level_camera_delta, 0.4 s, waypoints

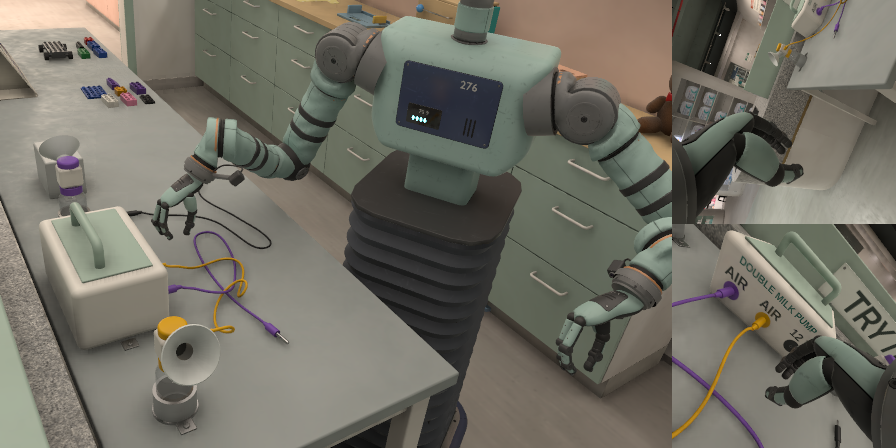R -240 647 1016, 3 100 -5, -85 0 -53, 22, tips 13 22 105, 17 57 105, 4 57 105. L 403 558 632, -7 94 -33, 94 17 30, 26, tips 13 -20 104, 18 -58 105, 3 -59 105. Base. Camera 708, 6 51 86, 99 -11 0

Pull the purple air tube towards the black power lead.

R543531497506509503499t500501500i500499500m500499500 L500500500500500500501t500501500i500500500m500500500 B500500500
